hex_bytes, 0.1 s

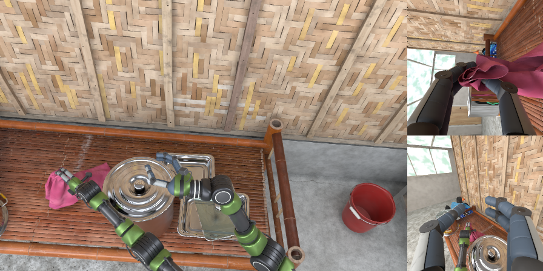R -84 1009 630, -78 -4 62, 62 0 78, 35, tips 0 -27 146, 12 26 147, -12 26 146. L -548 1478 848, -79 8 61, 7 100 -4, 0, tips 0 6 144, 12 -6 147, -12 -8 148. Camera 1783, 6 80 60, 100 -7 0

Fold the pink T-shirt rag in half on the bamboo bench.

800800800800800800B948008008008008008008008008007FE8058008047F57D5FFF800800800800800800800800800
